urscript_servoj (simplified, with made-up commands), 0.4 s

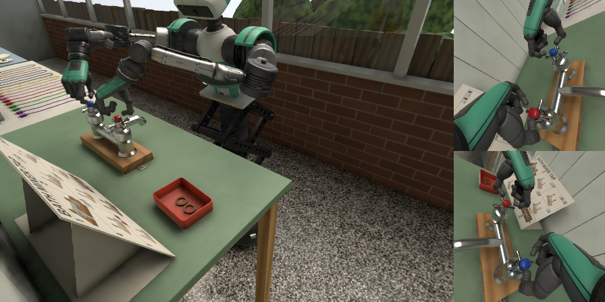R joints 112 41 -86 86 96 -62 1, 619 -92 1014, 4 1 -100, 70 71 3, 17, tips 17 24 107, 17 69 108, 6 43 74, -10 40 66, -21 39 57. L joints 102 40 -73 88 85 -67 2, 620 91 1014, 8 0 -100, -71 71 -6, 17, tips 17 -24 106, 17 -69 107, 6 -44 74, -10 -40 66, -21 -39 59. Torso joints 182. Base. Camera 943 839 1380, -61 -56 -56, -66 75 -4
right: servoj([1.9546, 0.7115, -1.5007, 1.4980, 1.6672, -1.0889, 0.0097])
right: rq_move(209)
right: set_thumb([0.017, 0.024, 0.107])
right: set_index([0.017, 0.069, 0.108])
right: set_middle([0.006, 0.043, 0.074])
right: set_ring([-0.010, 0.040, 0.066])
right: set_little([-0.021, 0.039, 0.057])
left: servoj([1.7826, 0.7057, -1.2694, 1.5430, 1.4816, -1.1725, 0.0394])
left: rq_move(209)
left: set_thumb([0.017, -0.024, 0.106])
left: set_index([0.017, -0.069, 0.107])
left: set_middle([0.006, -0.044, 0.074])
left: set_ring([-0.010, -0.040, 0.066])
left: set_little([-0.021, -0.039, 0.059])
set_torso([0.182])
set_base([0.000, 0.000, 0.0000])

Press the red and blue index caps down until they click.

right: servoj([1.9591, 0.7077, -1.4957, 1.4909, 1.6712, -1.0980, 0.0075])
right: rq_move(208)
right: set_middle([0.007, 0.043, 0.074])
right: set_little([-0.021, 0.039, 0.059])
left: servoj([1.7900, 0.7030, -1.2669, 1.5397, 1.4868, -1.1799, 0.0401])
left: rq_move(208)
left: set_thumb([0.017, -0.024, 0.107])
set_base([0.000, 0.000, -0.0001])
